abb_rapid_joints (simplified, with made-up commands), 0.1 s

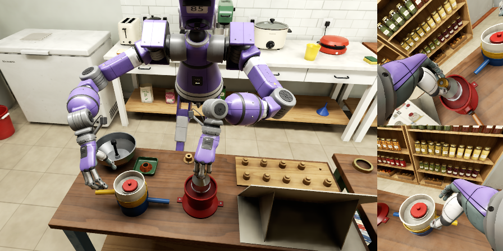R joints 78 59 -53 85 82 -46 28, 606 -273 166, 0 50 -87, 100 -5 -3, 71, tips 15 4 125, 21 90 126, 4 90 125, -13 90 122. L joints 93 32 -67 104 40 -81 55, 571 56 193, 0 0 -100, -99 16 0, 25, tips 15 -24 125, 25 -64 127, 6 -64 127, -10 -40 66. Torso joints 402. Base. Camera 1124 70 827, -78 -8 -62, -10 99 0
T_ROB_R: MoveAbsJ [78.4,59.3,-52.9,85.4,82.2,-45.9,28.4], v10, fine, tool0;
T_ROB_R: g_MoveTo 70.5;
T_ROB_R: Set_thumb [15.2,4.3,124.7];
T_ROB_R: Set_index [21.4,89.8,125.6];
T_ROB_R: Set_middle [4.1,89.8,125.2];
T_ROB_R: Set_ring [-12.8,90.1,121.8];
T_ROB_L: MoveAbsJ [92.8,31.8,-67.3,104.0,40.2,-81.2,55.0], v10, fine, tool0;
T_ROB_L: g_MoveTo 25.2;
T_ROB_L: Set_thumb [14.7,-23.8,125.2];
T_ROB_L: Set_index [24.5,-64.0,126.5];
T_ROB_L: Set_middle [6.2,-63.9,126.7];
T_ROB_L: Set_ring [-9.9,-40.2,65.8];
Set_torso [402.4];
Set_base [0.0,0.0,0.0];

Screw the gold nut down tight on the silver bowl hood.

T_ROB_R: MoveAbsJ [78.4,59.3,-52.9,85.5,82.2,-45.9,28.5], v10, fine, tool0;
T_ROB_R: g_MoveTo 70.8;
T_ROB_R: Set_thumb [15.3,4.1,124.7];
T_ROB_R: Set_index [21.3,90.0,125.6];
T_ROB_R: Set_middle [4.2,90.0,125.2];
T_ROB_R: Set_ring [-12.8,90.3,121.8];
T_ROB_L: MoveAbsJ [92.7,31.9,-67.3,104.1,40.2,-81.3,55.1], v10, fine, tool0;
T_ROB_L: g_MoveTo 9.3;
T_ROB_L: Set_thumb [16.7,-41.8,120.2];
T_ROB_L: Set_index [22.5,-56.0,123.5];
T_ROB_L: Set_middle [6.2,-56.9,122.7];
T_ROB_L: Set_ring [-9.9,-40.2,63.8];
Set_base [0.1,-0.1,0.0];
